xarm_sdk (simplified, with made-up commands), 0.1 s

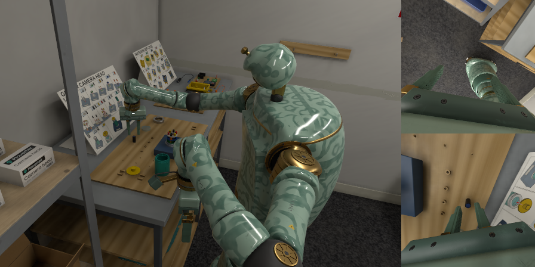R 594 -330 923, -1 -1 -100, 98 22 -1, 30. L 341 270 1022, 0 0 -100, -1 -100 0, 110. Base. Camera 359 801 1586, -5 -87 -50, -100 2 8
right.set_servo_cartesian([594.1, -329.9, 923.2, -179.4, 0.2, 102.8])
right.set_gripper_position(230)
left.set_servo_cartesian([340.8, 270.4, 1021.8, 179.9, -0.3, -0.5])
left.set_gripper_position(850)
base.move(0.0, 0.0, 0.0)

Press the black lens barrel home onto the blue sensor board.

right.set_servo_cartesian([594.3, -329.8, 922.1, -179.6, 0.5, 102.7])
left.set_servo_cartesian([341.0, 270.6, 1021.3, 179.9, -0.2, -0.5])
